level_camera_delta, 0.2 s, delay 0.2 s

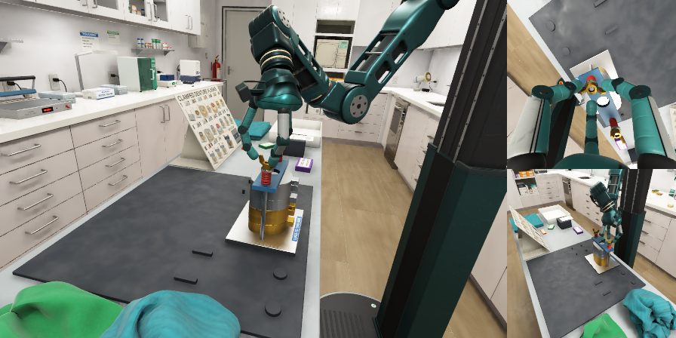R 38 181 523, -6 100 -4, -33 2 94, 36, tips 0 -25 153, 23 13 152, -23 13 153. Base. Camera 1287, 2 38 93, 100 -5 0

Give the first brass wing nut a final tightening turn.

R500514500500500500484t500510500i494496500m508496500 B500500500
